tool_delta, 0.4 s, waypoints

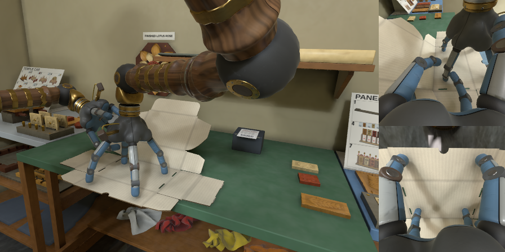R -169 338 638, -2 100 -5, -38 4 92, 195, tips 0 -109 179, 110 0 179, -1 110 179, -111 0 179. L -210 255 751, 84 40 -36, -4 -62 -78, 195, tips 0 138 164, 15 0 179, -3 -119 175, -46 0 179. Base. Camera 360, 1 27 96, 100 -4 0

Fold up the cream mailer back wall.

R500499508504504499499t500500500i500500500m502498501r504501501 L469512505507490534500i501500500m503509504r498500500 B500500500
